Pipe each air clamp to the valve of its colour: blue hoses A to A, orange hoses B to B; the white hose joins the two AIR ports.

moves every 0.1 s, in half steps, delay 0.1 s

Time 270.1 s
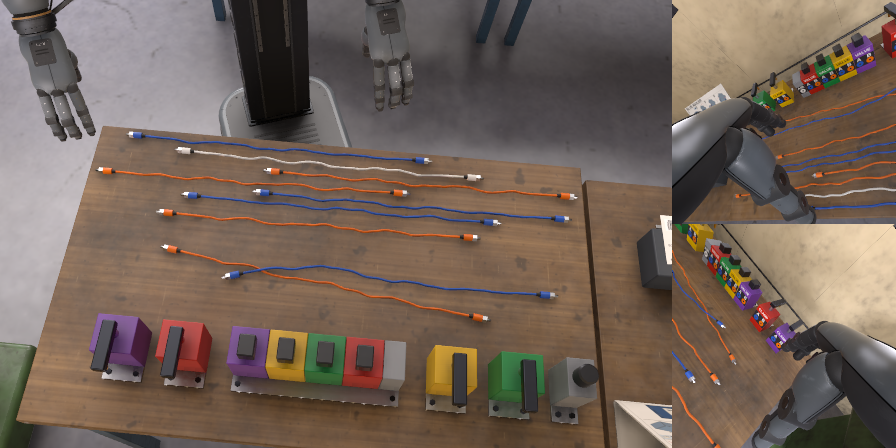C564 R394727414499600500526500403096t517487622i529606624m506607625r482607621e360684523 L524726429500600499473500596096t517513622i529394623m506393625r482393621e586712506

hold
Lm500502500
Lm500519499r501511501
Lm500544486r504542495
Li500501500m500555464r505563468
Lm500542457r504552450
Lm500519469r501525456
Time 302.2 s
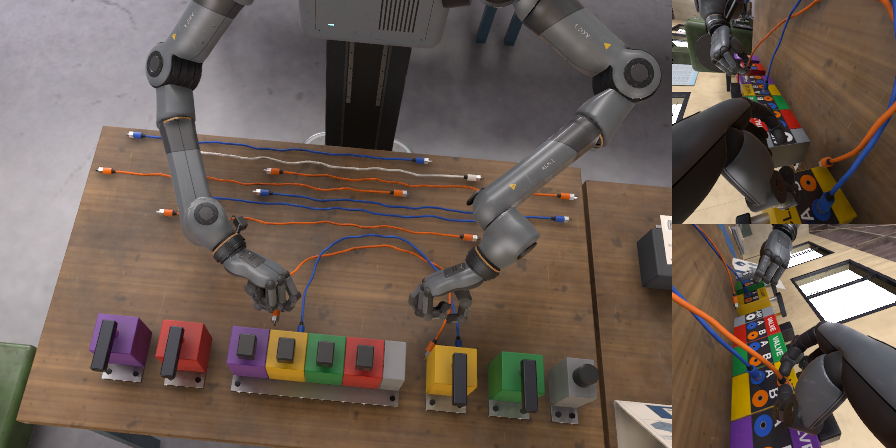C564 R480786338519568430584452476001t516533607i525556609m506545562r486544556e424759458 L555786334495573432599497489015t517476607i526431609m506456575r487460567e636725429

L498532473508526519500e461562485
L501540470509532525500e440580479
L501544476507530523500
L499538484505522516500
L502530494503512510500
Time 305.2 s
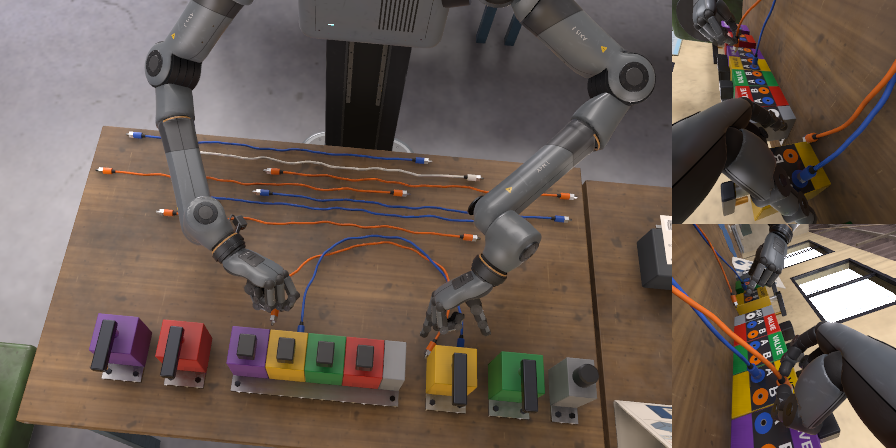C564 R479786338519568429584452476002t517532608i525556609m506545563r486544556e424759459 L563789330510574434599492506069t517514622i529399625m506456575r487460567e635728430

R503500500 L514498505497482488500
R503498500500498500500 L514498505497484490500
L512498504497484490500
L512500504497482488500
L511500506497484488500
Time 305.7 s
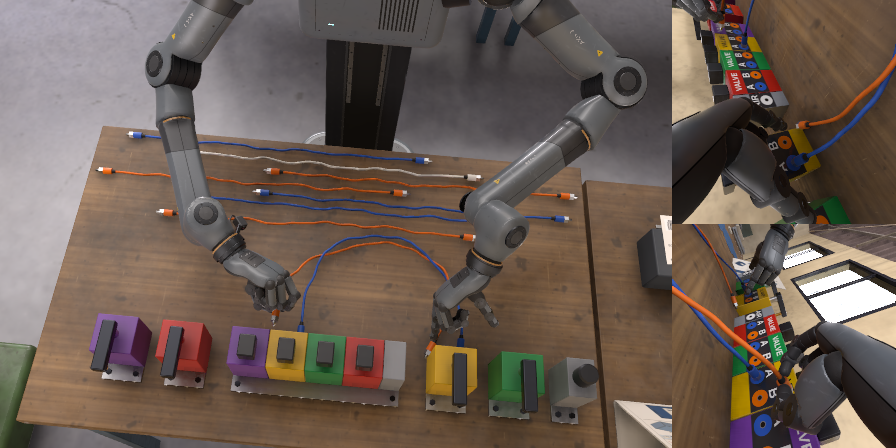C564 R479786338519568430584452476002t517532608i525556609m506545563r486544556e424759458 L567789332528571435596482521069t517513622i529399625m506456575r487460567e635734432

L511500506499484489500
L512498504499484489500
L514500505499488492500
L515502507
L514500505
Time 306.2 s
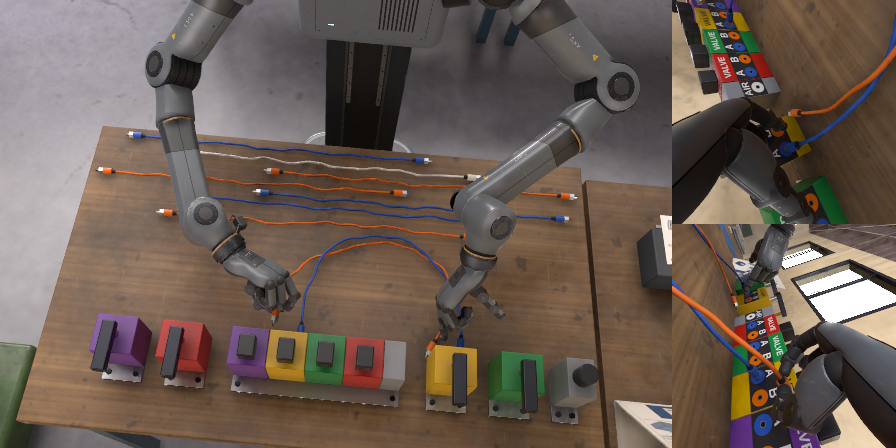C564 R479786338519568430584452476002t517532608i525556609m506545563r486544556e424759458 L571788333544567440590473536069t517513622i529399625m506456575r487460567e633737433

R502500501
L502500501
hold
hold
R500500500
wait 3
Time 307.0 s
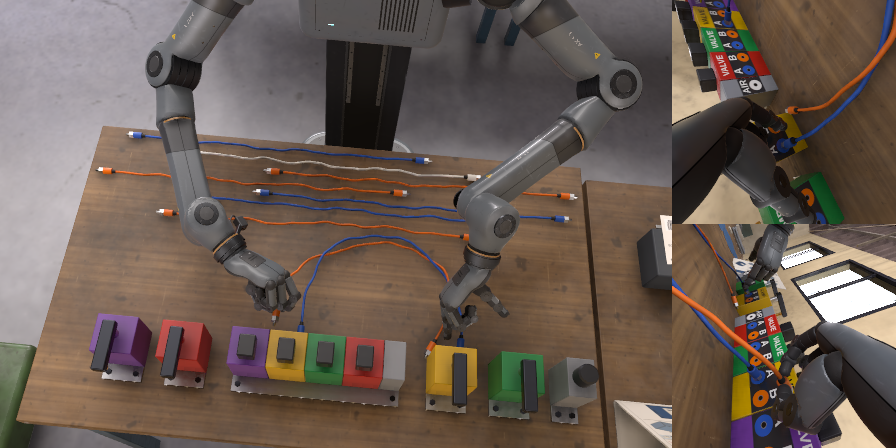C564 R480786338519568430584452476002t517532608i525556609m506545563r486544556e424759458 L573788334544567440590473535069t517513622i529399625m506456575r487460567e634737434

hold
hold
hold
hold
hold
hold
hold
hold
hold
hold
hold
hold
hold
hold
hold
hold
hold
hold
hold
hold
hold
hold
hold
hold
hold
hold
hold
hold
hold
Rt501507498i499491494
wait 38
L500506500
L500514497
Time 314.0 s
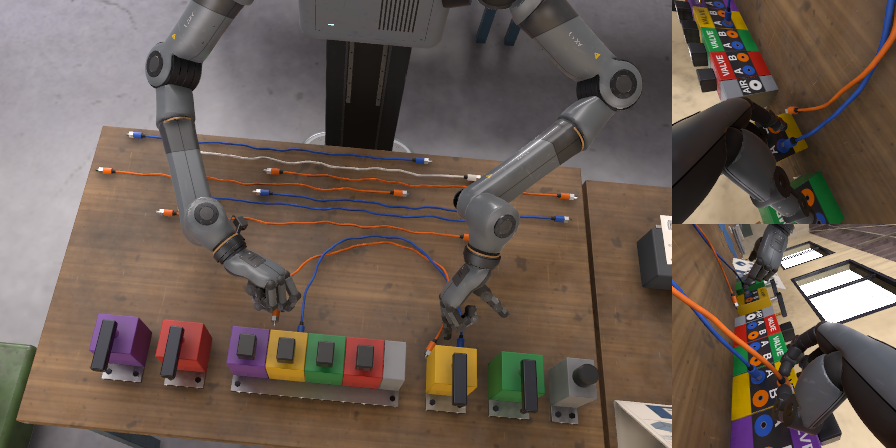C564 R480786338519568430584452476002t517532608i525556609m506545563r486544556e424759458 L573788334544567440590473535069t517513622i529399625m506456575r487460567e634737434

L501524496
L501528493
L501532493
L499530494
L500526497
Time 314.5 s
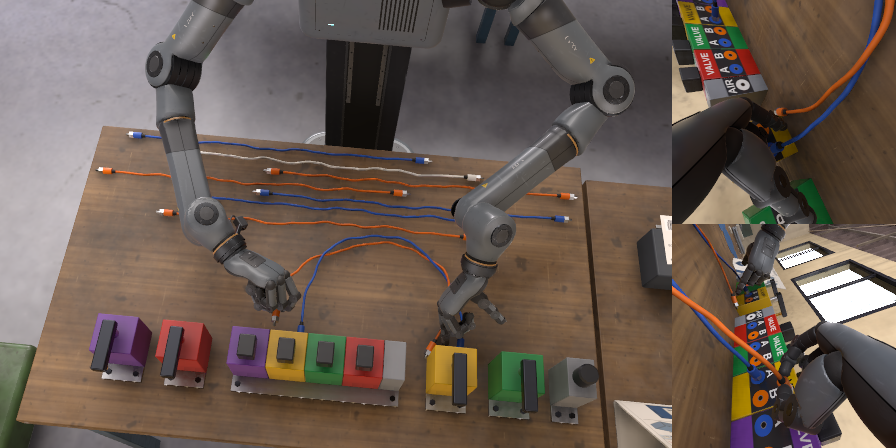C564 R480786338519568430584452476002t517532608i525556609m506545563r486544556e424759458 L573796332544567440589473535069t517513622i529399625m506456575r487460567e632740433

L498522499
L494512505
L490506510498498499500
L481506515i501493498
L474504520i501492497
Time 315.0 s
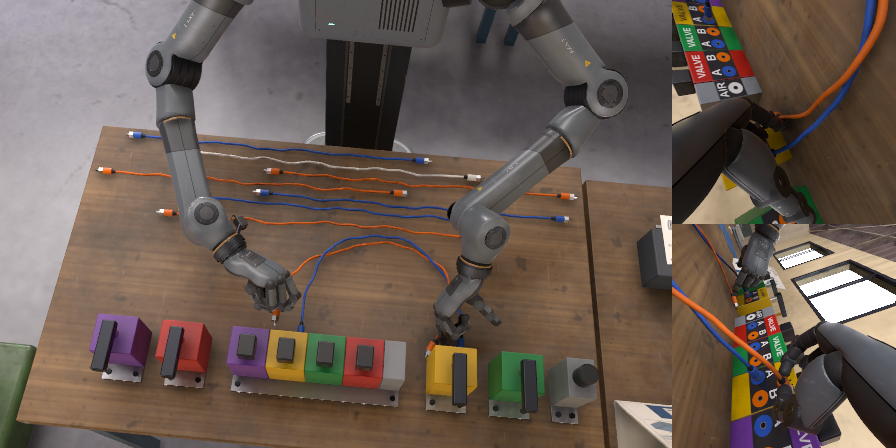C564 R480786338519568430584452476002t517532608i525556609m506545563r486544556e424759458 L572799332544566439589474536068t517513622i528401626m506456575r487460567e630743434

L469504524i501490497
L469506524i501491497
L474506520i501492497
L483504515
L494496508
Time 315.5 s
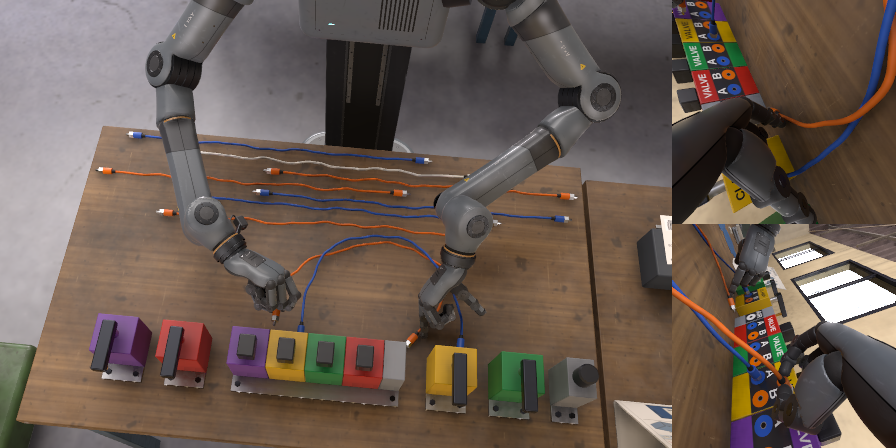C564 R480786338519568430584452476002t517532608i525556609m506545563r486544556e424759458 L564798338544566439589474537072t517513622i529393623m506456575r487460567e629746435

L500484503
L502464497i500499500
L504452495i500503501
L503458500i500504502
L502470501
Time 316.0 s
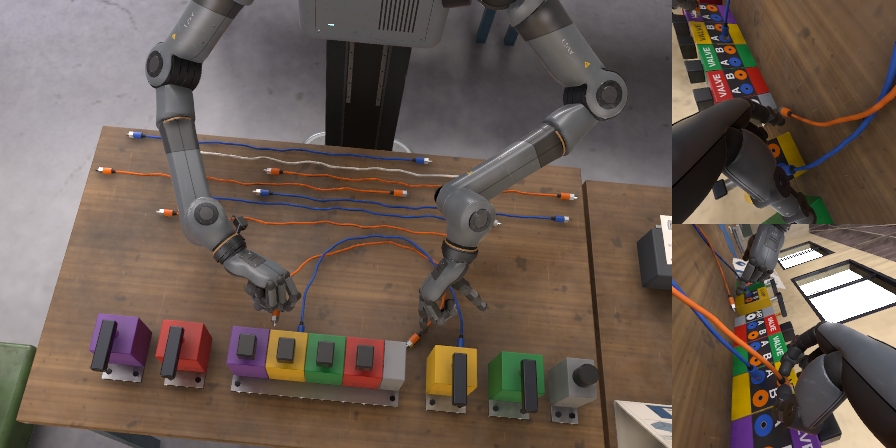C564 R479786338519568430584452476002t517532608i525556609m506545563r486544556e424759458 L565791338545566439589473536073t517513622i529392623m506456575r487460567e630743433

L500484500i500502501
hold
hold
hold
hold
hold
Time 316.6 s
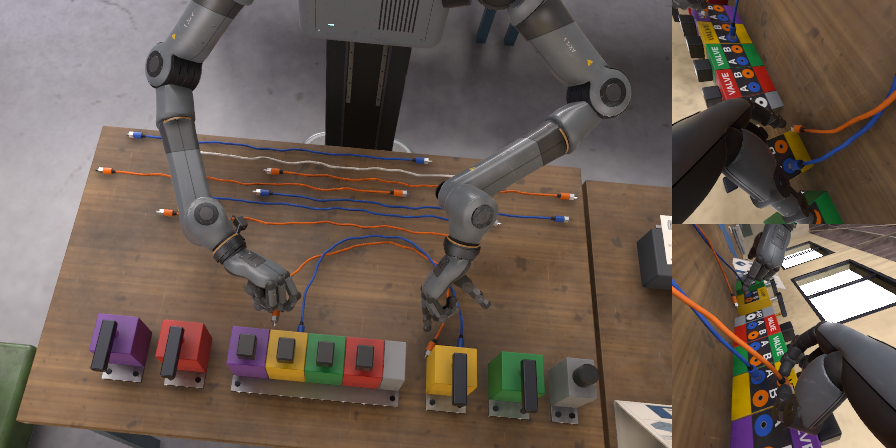C564 R480786338519568430584452476002t517532608i525556609m506545563r486544556e424759458 L565788338545566439589473536071t517513622i529395624m506456575r487460567e631741433

hold
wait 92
L491496498499510507500
L484494495502520514500
L475492490503530522500
L467490487502536530500
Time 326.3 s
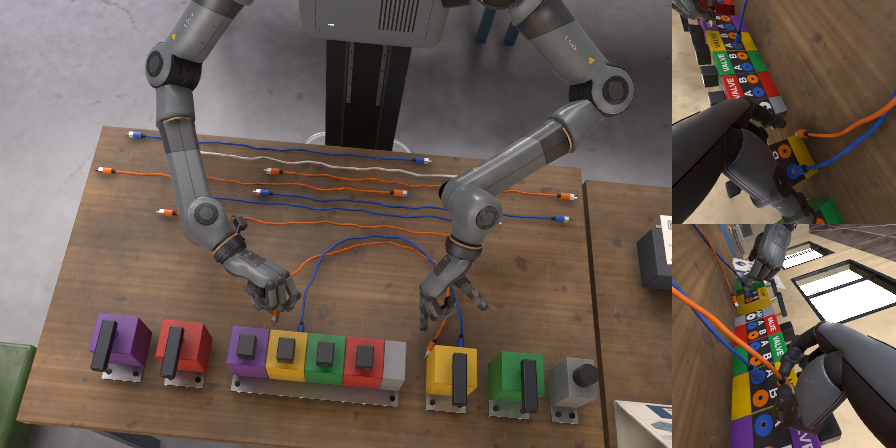C564 R479786338519568430584452476002t516532608i525556609m506545563r486544556e424759458 L562788337537568437593477530071t517513622i529395624m506456575r487460567e632740433

L463492486501540531500
L464494485501540531500
L471496485500532526500
L477500487502526520500
L480504490502522517500
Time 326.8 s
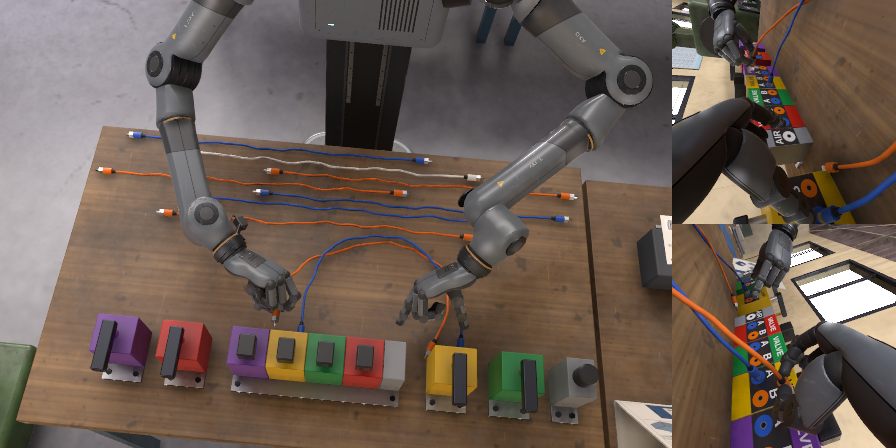C564 R480786338519568430584452476002t516532608i525556609m506545563r486544556e424759458 L553786334499573432600500499071t517513622i529395624m506456575r487460567e635728429

L479512488500514513500
L477528490
L483542492
L494546495
L500548497
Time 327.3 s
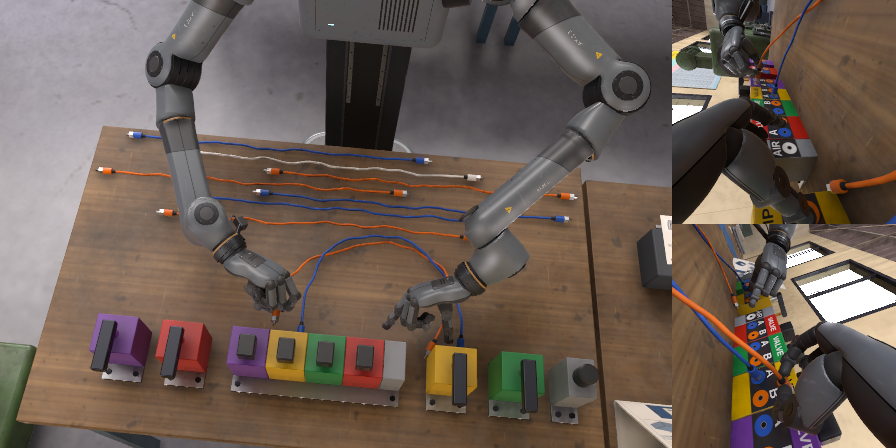C564 R480786338519568430584452476002t516532608i525556609m506545563r486544556e424759458 L546792330482573433598511486071t517513622i529395624m506456575r487460567e630726422

L503548500
L503540500
L503526500
L502514501
hold
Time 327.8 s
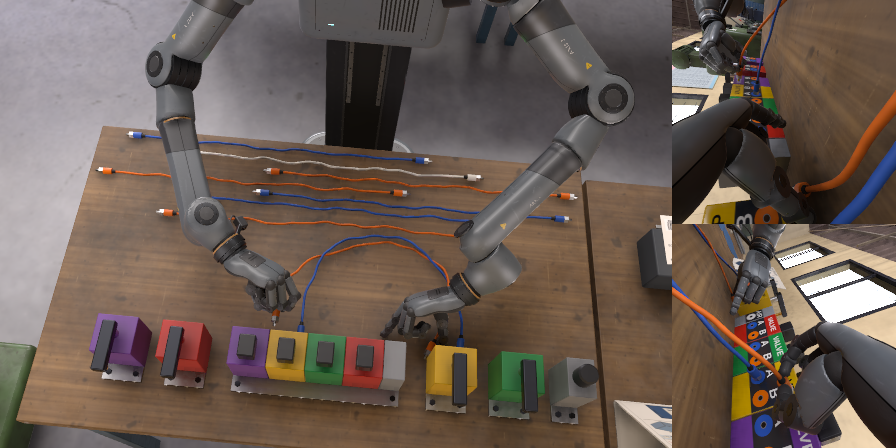C564 R480786338519568430584452476002t516532608i525556609m506545563r486544556e424759458 L546803330482573434598511486071t517513622i529395624m506456575r487460567e627734423

hold
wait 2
Lt501499500
hold
hold
Lt502499500
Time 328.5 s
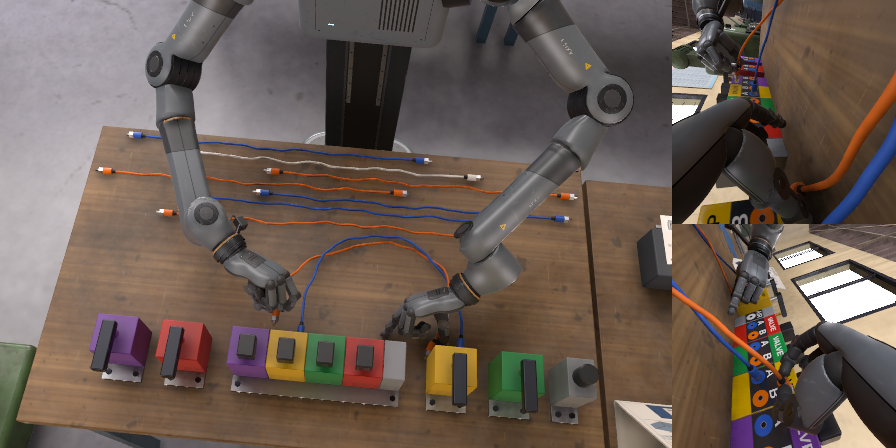C564 R480786338519568430584452476002t516532608i525556609m506545563r486544556e424759458 L547803330483573434598511486071t516513621i529395624m506456575r487460567e627734423

hold
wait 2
Rt501508497
Lt502498500
Lt502498501
Lt503497501
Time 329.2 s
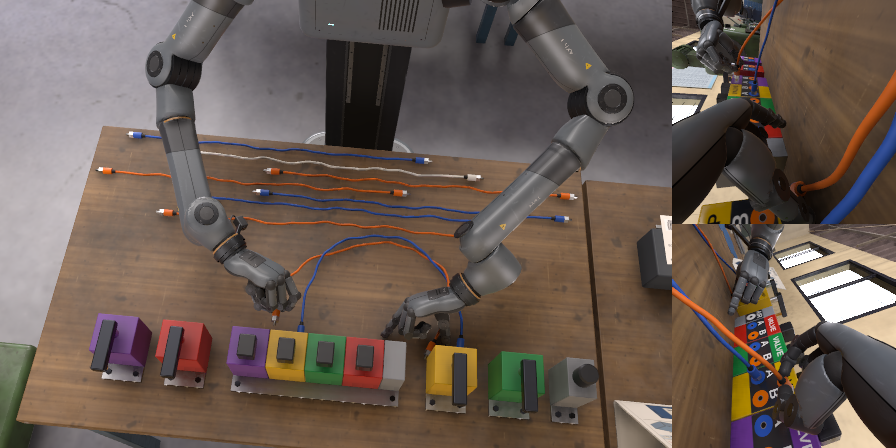C564 R480786338519568430584452476001t516532607i525556609m506545563r486544556e424759458 L547803330483573434598510486071t516512621i529395624m506456575r487460567e627734423

Lt503496501
Lt503495501
Lt503495501
Lt503497501
hold
hold
hold
Lt503498500
hold
hold
Lt503498501
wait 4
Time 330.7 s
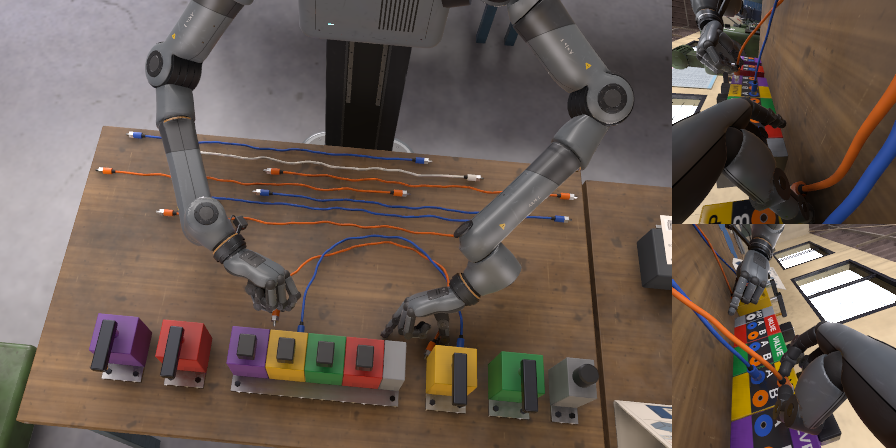C564 R480786338519568430584452476001t516532607i525556609m506545563r486544556e424759458 L547803330483573433598510486068t517510622i529395624m506456575r487460567e627733422

Lt503499500
hold
hold
Rt503507497
Lt503498501
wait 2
Lt503499500
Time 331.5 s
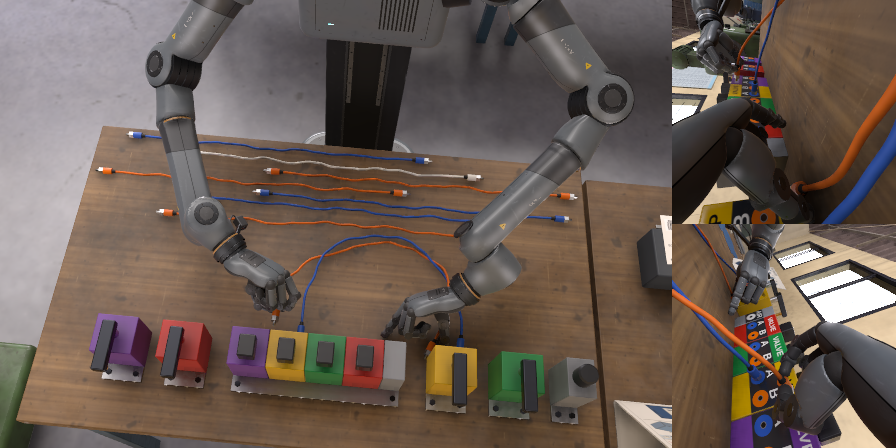C564 R480786338519568430584452476002t516532607i525556609m506545563r486544556e424759458 L547803330483573433598510486068t517510622i529395624m506456575r487460567e627733422

hold
hold
Lt503498501
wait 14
Lt504499500
hold
hold
hold
hold
hold
hold
hold
Lt503499500
hold
Lt500487503i499504501
L498504503502504501500t500484499i499510501
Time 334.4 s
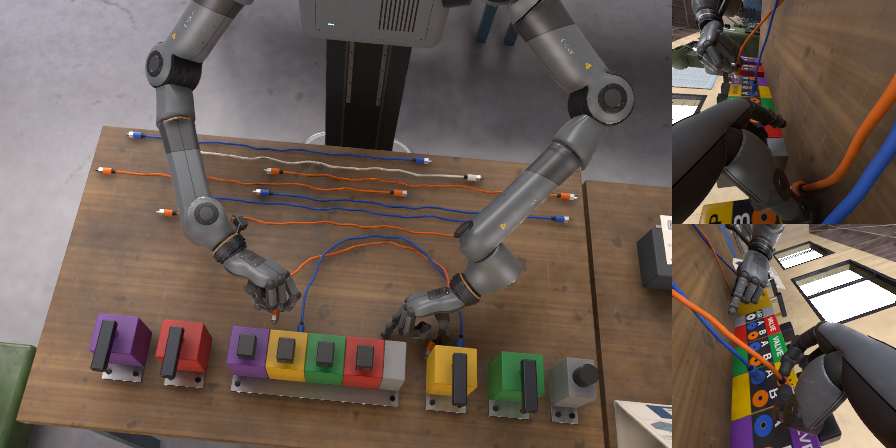C564 R480786338519568430584452476002t516532607i525556609m506545563r486544556e424759458 L547803330483573433598510486068t518510621i529395624m506456575r487460567e627733422

L496504505502506501500t500481492i499511501
L496502505500506503500t501489493i499512497
L498500503500506503500t501494493i499512492
L499498504499508502500t500498499i499510494
L498498503499508502500t500490497i499508503m500500498r500500499
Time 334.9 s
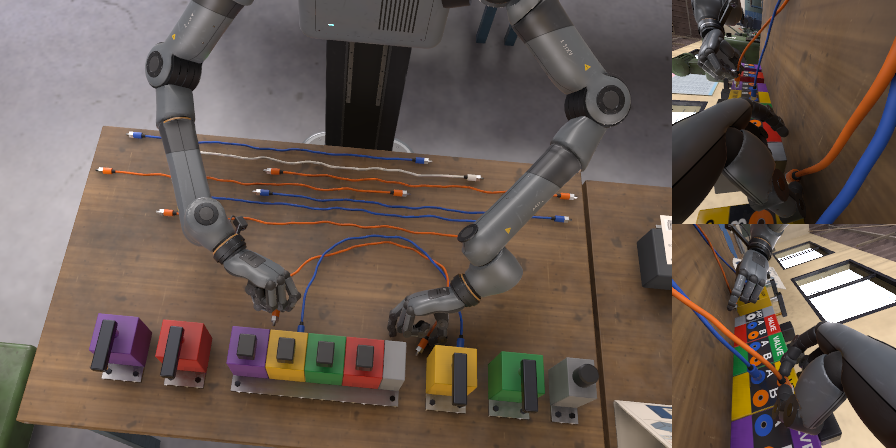C564 R480786338519568430584452476002t516532607i525556609m506545563r486544556e424759458 L546804331479573435598511481038t517490615i527415620m506456575r487460567e626736423

L499500504502506501500t500500498i500497502m500500501r500500501
L499500504502506501500t500501501i500501498m500500501r500500501
L499500504500506500500t500494501i499511495m500500499r500500498
L498500503500506500500t501483499i498521494m500500497
L498500503500506500500t501478496i498522494r500500497
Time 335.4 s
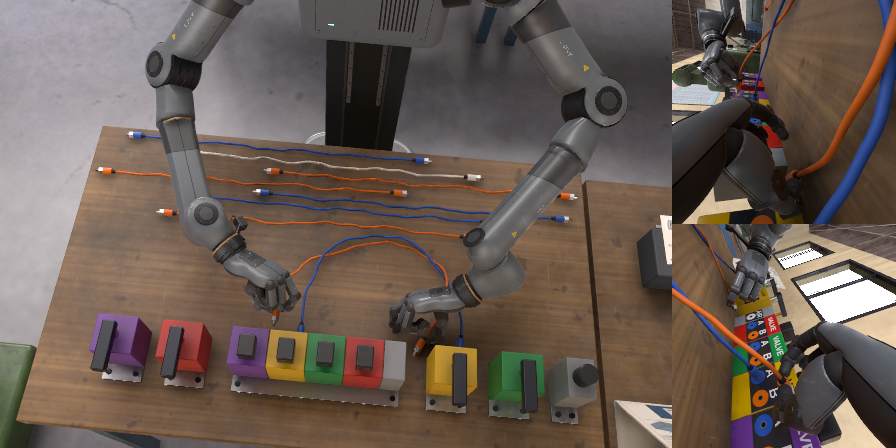C564 R480786338519568430584452476002t516532607i525556609m506545563r486544556e424759458 L546803332474573436596512475028t517484615i526423618m506456574r487460566e626738424

L499500504500508500500t501485496i499513496m500500497r500500497
L499500504500508500500t499512499i501488498m500500502r500500502
L499500504502506501500t499514496i501485496m500500503r500500503
L500500503502506501500t499518500i502482499
L500500503500506500500t500511502i501489502
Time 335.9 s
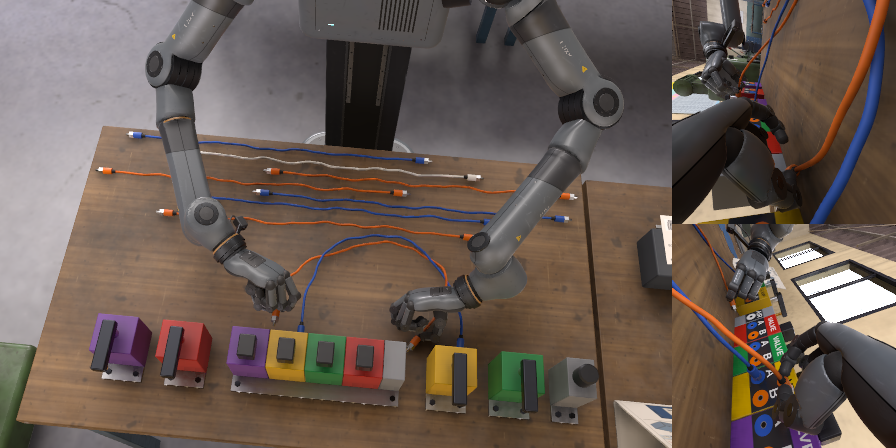C564 R480786338519568430584452476002t516532607i525556609m506545563r486544556e424759458 L545804333470573438594512469020t517479611i526429613m506456574r487460565e625739424

hold
hold
hold
hold
hold
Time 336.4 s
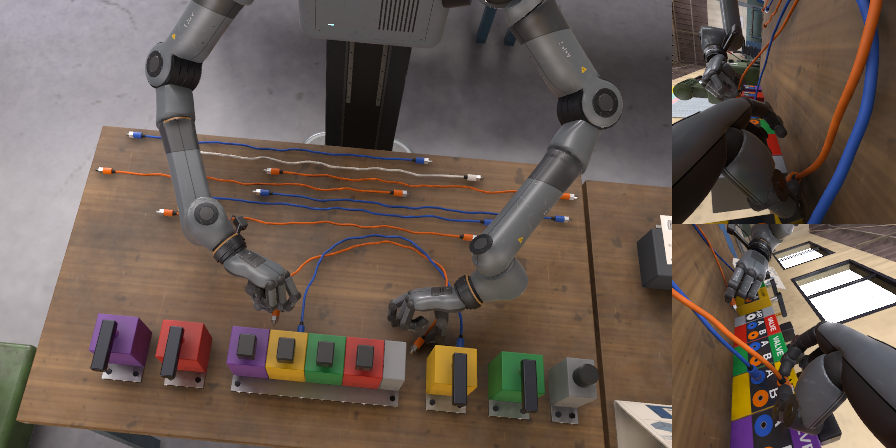C564 R480786338519568430584452476002t516532607i525556609m506545563r486544556e424759458 L545804333469573439594512467036t517490613i527418615m506456575r487460566e624740424

hold
hold
hold
L504502495502498504500t500495494i500505494
L506506489502496507500t500489494i499510494
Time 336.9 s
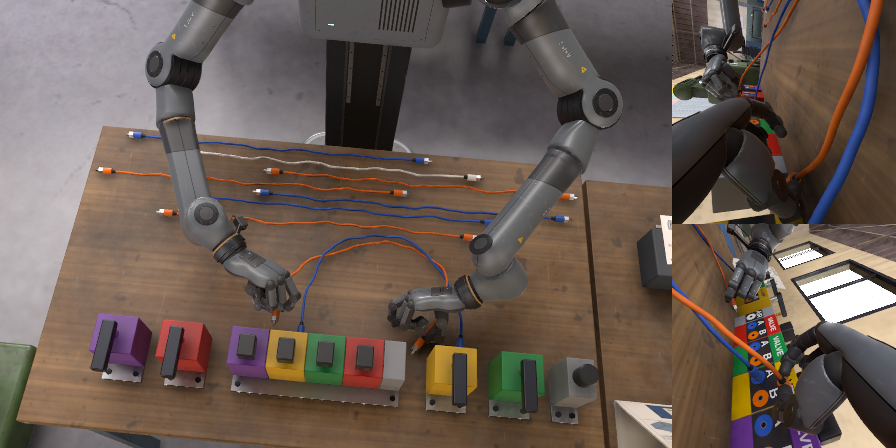C564 R480786338519568430584452476002t516532607i525556609m506545563r486544556e424759458 L545804333469573439594513467036t517490613i527418615m506456575r487460566e624740424

L508510486504496508500t500488495i499511495
L511508486504496508500t500497500i500500499
L510506487502496507500t501493498i500507497m500500498r500500498
L509506489504496505500t501488496i499512495m500500497r500500497
L505506491504496505500t500501499i500502500m500500501r500500501
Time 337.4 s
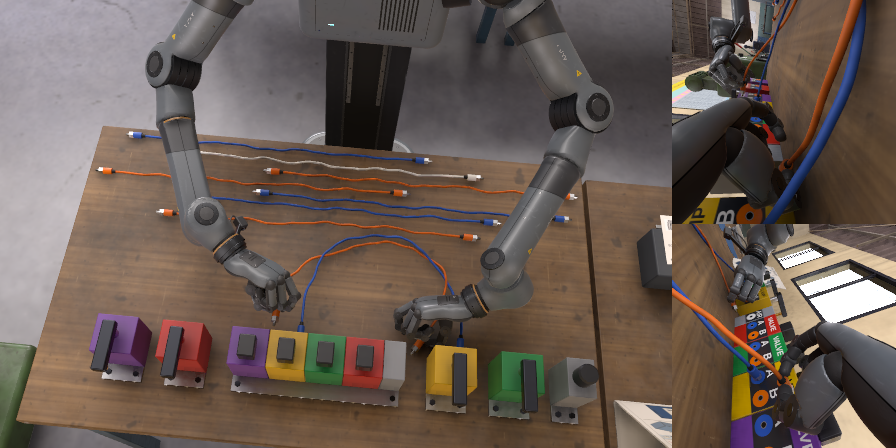C564 R480786338519568430584452476002t516532607i525556609m506545563r486544556e424759458 L547806330466572440594520471018t518477607i526429608m506456574r487460565e622743424

L503504492t499502501i500498502m500500502r500500502
Lt500499501i500503501m500500501r500500501
Lt501490498i499512496m500500497r500500497
Lt502487496i499514494
Lt500505501i501494502m500500501r500500501
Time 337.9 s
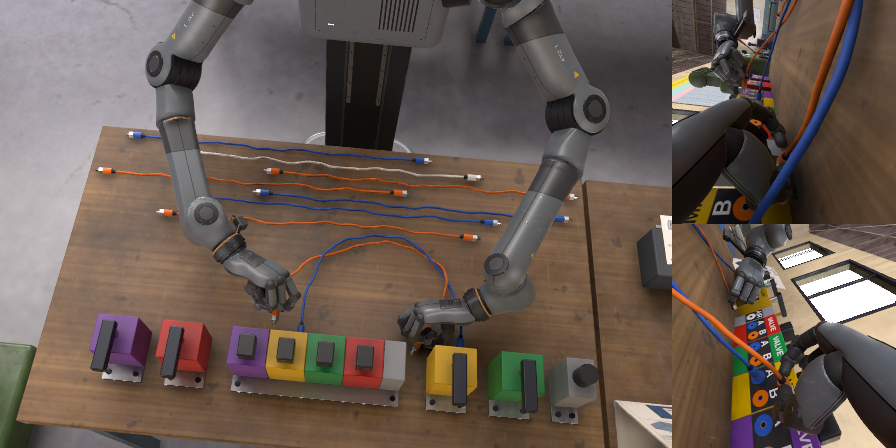C564 R479786338519568430584452476002t516532607i525556609m506545563r486544556e424759458 L548806329466573441594522473008t517471606i525437607m506456574r487460565e620744424

L500500500t500510503i501489504r500500503
Lt499511503i501488504
Lt500508502i500496501
Lt500506502
Li500502500
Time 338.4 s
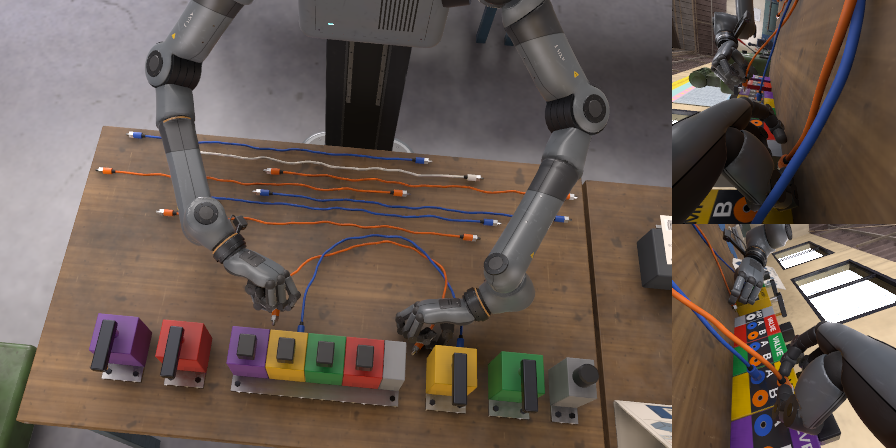C564 R479786338519568430584452476002t516532607i525556609m506545563r486544556e424759458 L548806329465573440594522472017t517476607i526430609m506456575r487460567e620744424

Lt501503501
hold
Lt502502501
L503504500i500502500
L504506501t501497500i499505500
Lt501496500
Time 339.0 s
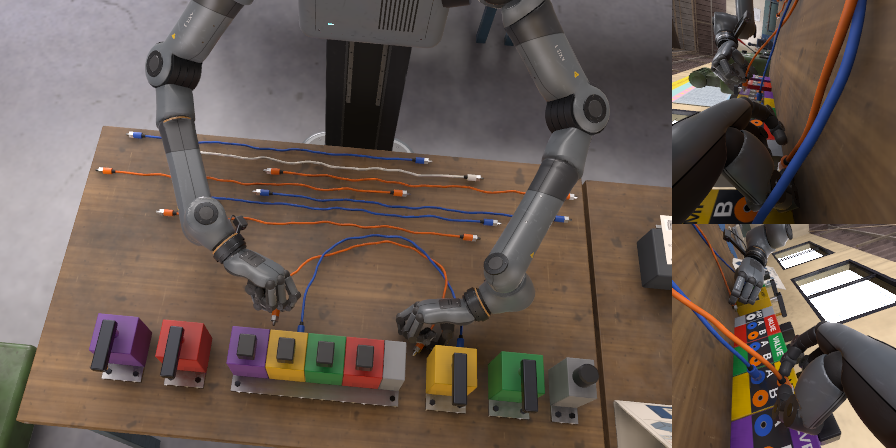C564 R479786338519568430584452476002t516532607i525556609m506545563r486544556e424759458 L548806329466572440594522472017t517477608i526432609m506456575r487460567e620744424

L506508502t501496500i500505500
Lt501497500i499505500
Lt502497500i500505500
Lt502497500i500505500
Lt502496500i500505500
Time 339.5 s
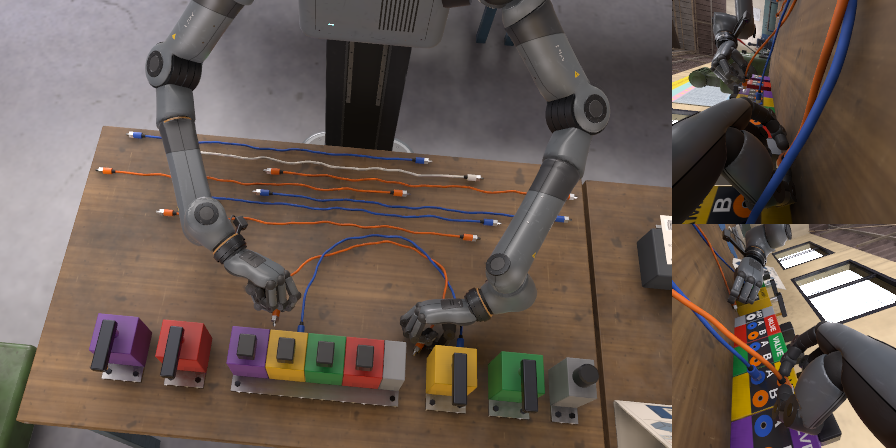C564 R480786338519568430584452476002t516532607i525556609m506545563r486544556e424759458 L549806329466572440594522473009t516473607i525439609m506456575r487460567e621744424

L502504501t501496500i499505500
L503496502t501496500i500505500
L504486505500498497500t501499499i500503498
L503468510497488488500t501492496i499508494m500500498r500500498e539454502
L503456515494480478500t501490495i499510493m500500497r500500497e552418495
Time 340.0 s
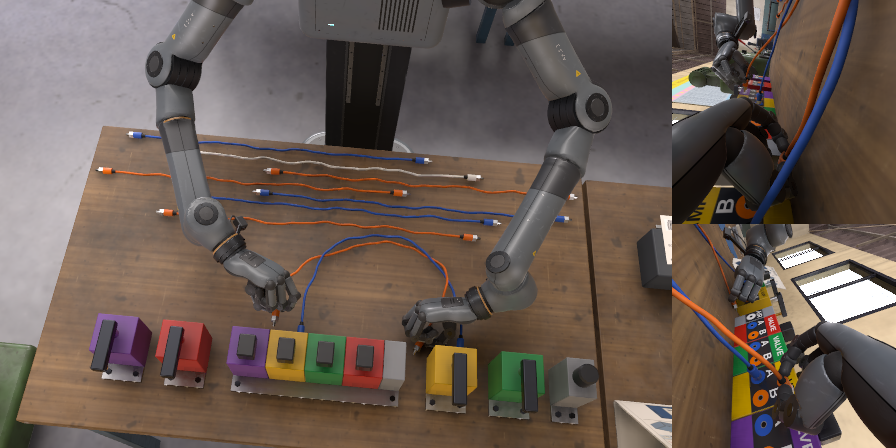C564 R480786338519568430584452476002t516532607i525556609m506545563r486544556e424759458 L549805329466573440594521473003t517470608i525444610m506456575r487460567e622743425

L505458516494480478500t501492497i499508495e544408489
L506466515495484484500t502494498i500507496m500500497r500500497e529428492
L504472511497486488500m500500497r500500497e519460502
L501474511497486488500m500500497r500500497
L503466512494482482500t502493497i500508495m500500497r500500497
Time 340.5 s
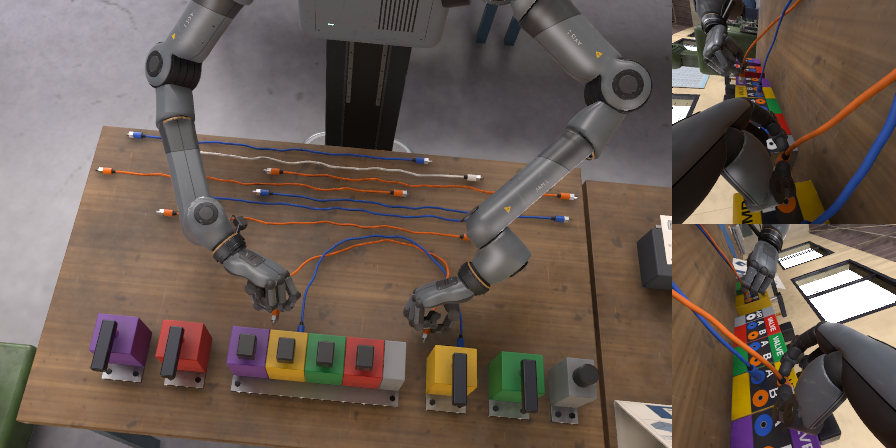C564 R479786338519568430584452476002t516532607i525556609m506545563r486544556e424759458 L551796332487574434599505487002t516468607i525444609m506456571r487460563e632725424

L513454513492476474500t502491497i499509494m500500497r500500497
L518456504490474474500t502490496i499511493m500500497
L511480489492482481500t502488495i499512492m500500497r500499498
L505500484497490490500t503486494i499514490m500500497
L501502488t503487495i499513491m500499498r500499498
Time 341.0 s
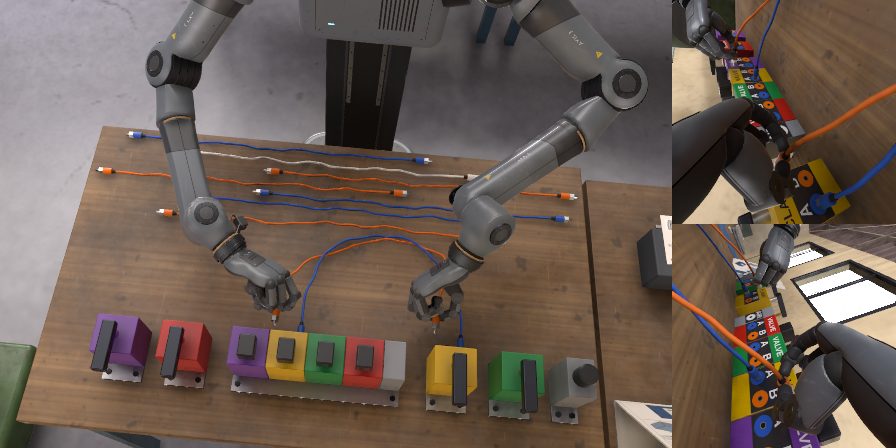C564 R480786338519568430584452476002t516532607i525556609m506545563r486544556e424759458 L555787334515569430599485506001t516468606i525445609m506456566r487460558e633732429

Lt503492497i499509494m500499498r500499498
L502498501498500499500t503495498i500507495
Lr500498499
Lr500499500
hold
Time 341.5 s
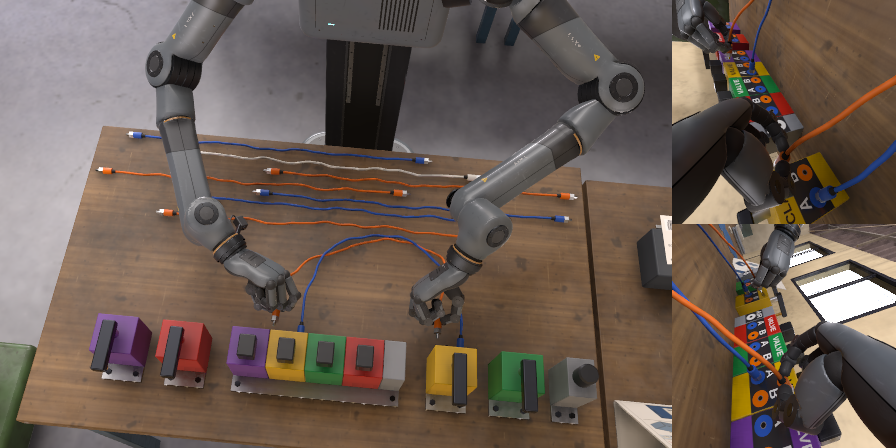C564 R480786338519568430584452476002t516532607i525556609m506545563r486544556e424759458 L555787332518569430598483508002t517468606i525444609m506455563r486458556e632733428

R502506501 L500506500
R504516501503500500500 L506516499503498500500
R509528502504498501500 L511526499504494501500
R511536499506496499500 L514534495507494501500
R512538494506498499500 L513536490506494499500
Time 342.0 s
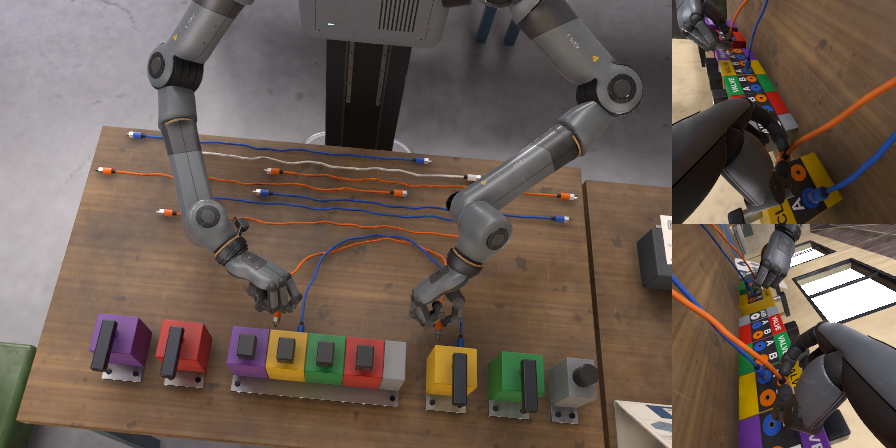C564 R480790338519570431585453476002t516532607i525556609m506545563r486544556e425759458 L556790332519570431598483510002t517469606i525445609m506455563r486457556e632734428

R510534487504498501500 L511532483503496500500
R507524485 L507522485503498500500
R501510486 L503508487
R500500490497502500500t503507498i499490493 L499500489497500500500
R499498492492502501500 L499500492489504501500
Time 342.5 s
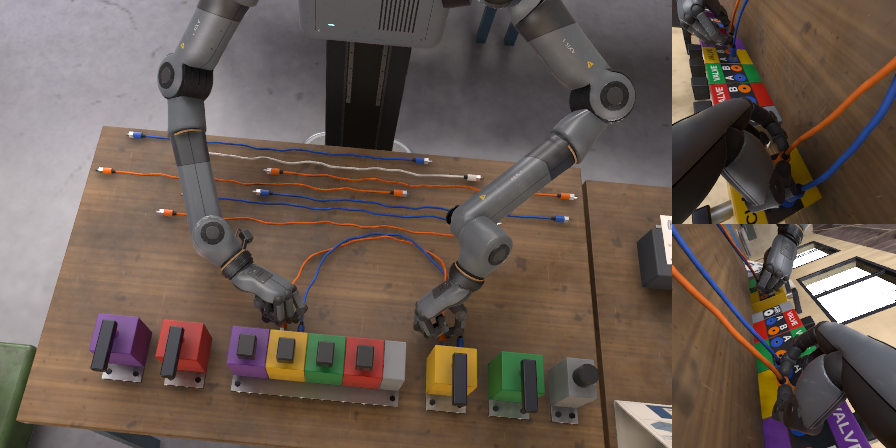C564 R483797335521572434585453476002t516532607i525556609m506545563r486544556e430761454 L559797329521572434598482512002t517469606i525445609m506455563r486457556e629736426

R499498492490502500500t503509498 L499500494487504500500
R498500493t502511496i499488492
Rt502513495i499487491 L501500496t501493498i499508495m500500501
Rt502515494i499486490 Lt501492497i499510494
Rt503517493i499484488 Lt501490496i499511493
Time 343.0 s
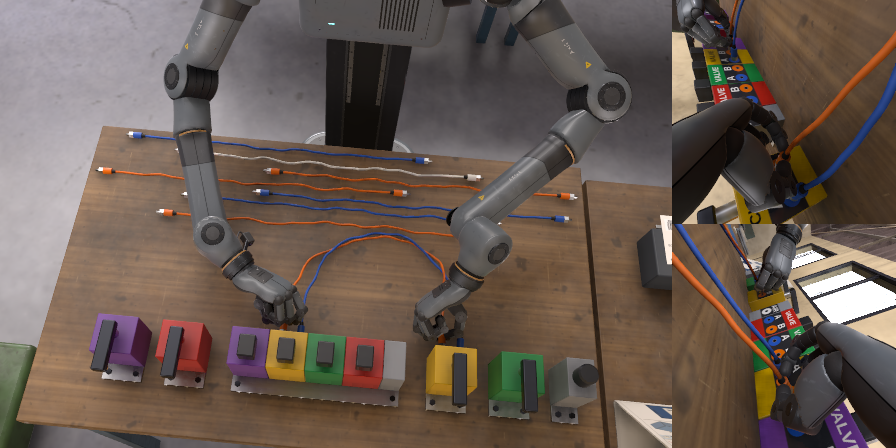C564 R483797334520568430585452478002t518531608i525556609m506545563r486544556e433763455 L558797328520568429598483511002t517469606i525444608m506455563r486457556e629738428

R498500493500500500500t504525487i498477481r500499501 L499500494500504500500t503482492i499517487r500500501
R498498493500496500500t506531480i498473474r500499500 L501502493500508500500t505473485i498524479
R497498488500494500500t506532480 L500502490500508500500t506471483i498526476
R498500483i498472473 L498500486t507470482i498528474
R499498482t507532480 L494498485i498528474
